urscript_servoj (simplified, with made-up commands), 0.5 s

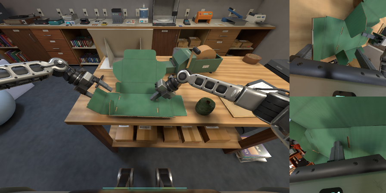R joints 62 37 -77 87 98 -55 -141, 478 -44 16, 2 65 -76, -1 -76 -65, 0. L joints 86 60 -103 87 -48 60 9, 463 219 65, -2 -66 -75, -2 -75 66, 110. Torso joints 389. Base. Head 0 49. Camera 116 0 440, 66 0 -75, 0 -100 0
right: servoj([1.0758, 0.6373, -1.3423, 1.5220, 1.7056, -0.9557, -2.4542])
right: rq_move(255)
left: servoj([1.4960, 1.0389, -1.8011, 1.5234, -0.8461, 1.0502, 0.1510])
left: rq_move(0)
set_torso([0.389])
set_base([0.000, 0.000, 0.0000])
set_head([0.0003, 0.8492])

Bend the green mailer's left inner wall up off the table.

right: servoj([1.0626, 0.6184, -1.3564, 1.4967, 1.6959, -0.9507, -2.4602])
right: rq_move(254)
left: servoj([1.7155, 0.9043, -1.8995, 1.6767, -1.0659, 1.0453, 0.5561])
set_torso([0.390])
set_head([-0.0025, 0.8484])
